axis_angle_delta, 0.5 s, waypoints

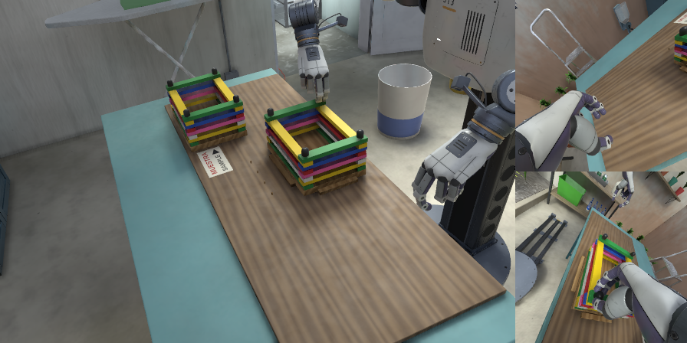R 397 -210 142, 0 0 -100, 35 94 0, 9, tips 16 35 124, 24 59 125, 6 60 125, -10 40 63, -21 39 57. L 480 299 188, 0 0 -100, -99 11 0, 40, tips 15 -19 124, 24 -74 125, 6 -74 126, -10 -40 66, -21 -39 59. Base. Camera 999 694 756, -31 -72 -63, -88 46 -10

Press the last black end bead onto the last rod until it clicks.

right position: 0.0 0.0 0.3; gripper: 0.0; thumb: 0.0 1.2 -0.4; index: -0.1 -0.6 -0.2; middle: 0.0 -0.6 -0.3; ring: 0.0 0.0 -0.5; little: 0.0 0.1 -0.5
left position: 0.0 0.0 0.0; gripper: 4.0; thumb: 0.0 0.0 0.0; index: 0.0 0.0 0.0; middle: 0.0 -0.1 0.0; ring: 0.0 0.0 0.0; little: 0.0 0.0 0.0
base: 0.0 0.0 0.0
